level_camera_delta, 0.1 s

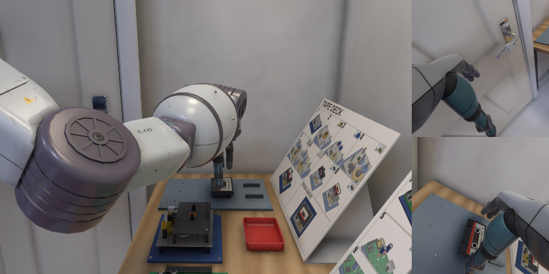R 43 347 890, 1 100 2, 15 -3 99, 119, tips 21 -14 152, 30 130 153, 5 130 155. L -549 161 826, 0 100 0, -31 0 -95, 119, tips 21 13 152, 30 -130 154, 6 -130 154. Camera 1215, 0 26 96, 100 1 0

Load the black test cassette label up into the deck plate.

R500500500500490501500t500500500i500500500m500500500 L500500500
